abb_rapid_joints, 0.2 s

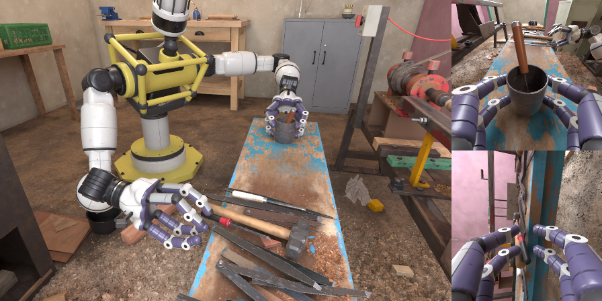R joints 48 19 18 100 -120 62 -42, 1021 -511 10, 89 42 -18, -12 -16 -98, 31, tips 29 -28 234, 29 28 234, -29 29 234, -29 -28 235. L joints 114 60 -94 115 -84 21 -99, 870 150 55, 48 -78 -41, -85 -52 0, 81, tips 30 54 234, 29 -53 234, -29 -53 234, -29 54 234. Torso joints 40. Camera 1476 -883 537, -61 65 -45, 72 69 0
T_ROB_R: MoveAbsJ [48.3,18.9,17.8,100.0,-120.1,62.3,-42.2], vmax, fine, tool0;
T_ROB_R: g_MoveTo 30.5;
T_ROB_R: Set_thumb [29.5,-28.2,234.3];
T_ROB_R: Set_index [29.5,27.9,234.2];
T_ROB_R: Set_middle [-29.5,28.6,234.5];
T_ROB_R: Set_ring [-29.5,-28.4,234.5];
T_ROB_L: MoveAbsJ [113.9,59.6,-93.7,114.8,-83.6,21.0,-99.0], vmax, fine, tool0;
T_ROB_L: g_MoveTo 80.9;
T_ROB_L: Set_thumb [29.5,53.7,233.8];
T_ROB_L: Set_index [29.5,-52.8,234.1];
T_ROB_L: Set_middle [-29.5,-53.2,234.2];
T_ROB_L: Set_ring [-29.5,53.7,234.3];
Set_torso [40.1];

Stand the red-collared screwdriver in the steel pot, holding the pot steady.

T_ROB_R: MoveAbsJ [48.1,18.5,16.9,101.1,-121.8,62.0,-40.9], vmax, fine, tool0;
T_ROB_R: g_MoveTo 30.6;
T_ROB_R: Set_thumb [29.5,-28.9,234.3];
T_ROB_R: Set_index [29.5,27.8,234.3];
T_ROB_R: Set_middle [-29.5,28.5,234.5];
T_ROB_R: Set_ring [-29.5,-28.3,234.6];
T_ROB_L: MoveAbsJ [113.7,59.7,-93.6,114.8,-83.5,20.8,-99.1], vmax, fine, tool0;
T_ROB_L: g_MoveTo 66.0;
T_ROB_L: Set_thumb [29.5,49.9,233.1];
T_ROB_L: Set_index [29.5,-46.0,233.2];
T_ROB_L: Set_middle [-29.5,-45.5,233.2];
T_ROB_L: Set_ring [-29.5,45.8,233.3];
